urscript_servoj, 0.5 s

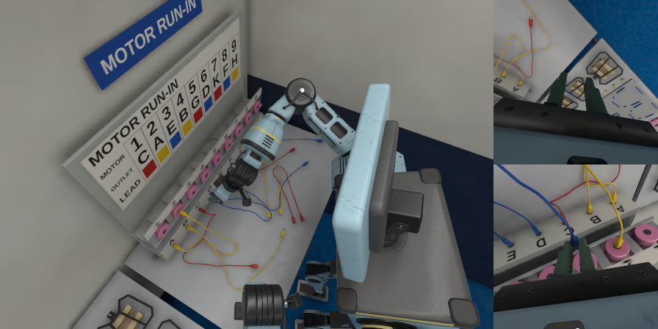R joints -40 142 54 114 69 -50 106, 559 -167 1002, 54 11 -83, 26 92 29, 12. L joints 136 51 -83 127 -68 101 -93, 361 204 1145, 10 2 -100, -15 99 0, 30. Torso joints 446. Base. Camera 355 273 1910, 10 -56 -83, -99 -17 -1
servoj([-0.7015, 2.4828, 0.9410, 1.9832, 1.1967, -0.8764, 1.8415]) # right
rq_move(227) # right
servoj([2.3739, 0.8817, -1.4447, 2.2142, -1.1802, 1.7576, -1.6163]) # left
rq_move(186) # left
set_torso([0.446])
set_base([0.000, 0.000, 0.0000])

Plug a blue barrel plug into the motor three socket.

servoj([-0.7545, 2.5230, 0.9977, 1.8163, 1.2514, -0.8946, 1.7678]) # right
rq_move(255) # right
servoj([2.3782, 0.8812, -1.4418, 2.2120, -1.1768, 1.7603, -1.6168]) # left
set_torso([0.444])
set_base([0.000, 0.000, 0.0002])
